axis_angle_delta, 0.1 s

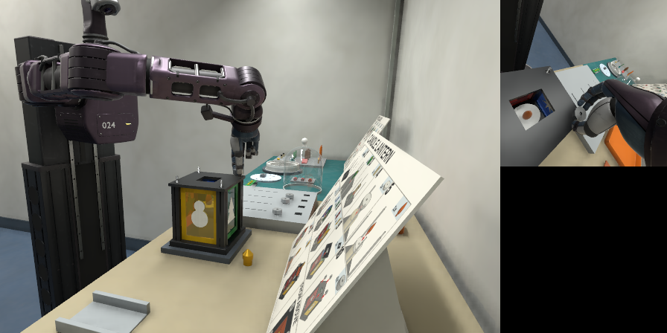R 510 26 137, 0 0 -100, -58 82 0, 27, tips 12 20 104, 20 59 106, 6 59 106, -9 34 56, -19 34 49. Base. Camera 901 -563 287, -51 84 -20, 85 52 2

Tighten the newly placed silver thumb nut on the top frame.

position: 0.1 0.0 0.0; rotation: -0.83 -0.35 -0.44 0.4; gripper: 2.5; thumb: 0.0 0.2 0.1; index: 0.0 -0.3 0.0; middle: 0.0 -0.3 0.0; ring: 0.0 0.0 -0.1; little: 0.1 0.0 0.1
base: 0.0 0.0 0.0
